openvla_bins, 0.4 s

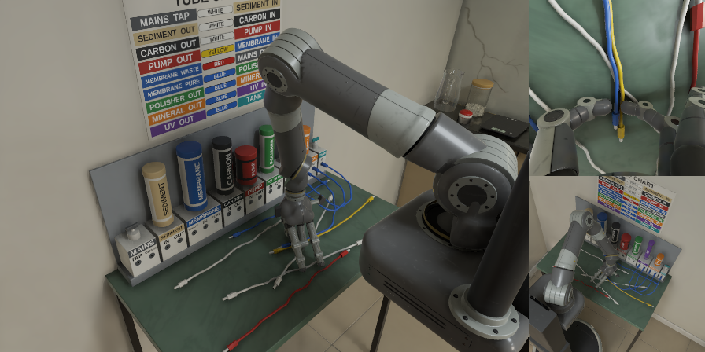R 96 213 1219, 3 87 49, 34 45 -82, 13, tips 0 -20 158, 30 121 160, 0 16 159, -30 124 158. Base. Camera 1715, 0 -84 -55

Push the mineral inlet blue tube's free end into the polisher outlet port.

127 132 130 128 128 128 9 128 131 126 128 126 129 128 122 126 128 125 132 128 128 128
